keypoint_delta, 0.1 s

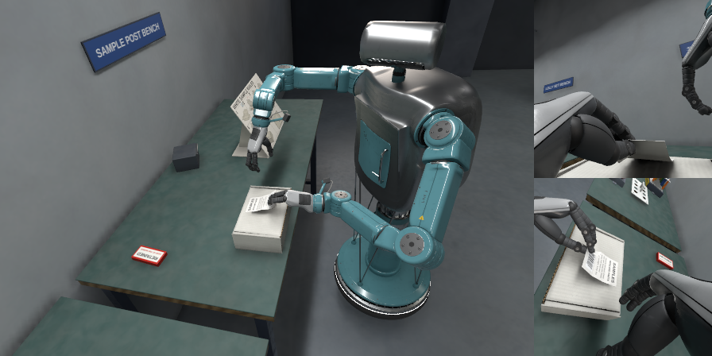R -76 626 914, 16 97 18, -64 24 -73, 68, tips 15 6 125, 21 89 125, 4 89 126. L -47 683 760, -80 44 42, 60 68 43, 0, tips 15 -44 124, 21 -53 126, 4 -53 125. Base. Camera 1604, -6 61 79, 99 10 0

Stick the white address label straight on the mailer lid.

R500500500502499503497501497t500500500i500500500m500500500 L508514498t503492497i499508497m500501500 B500500500
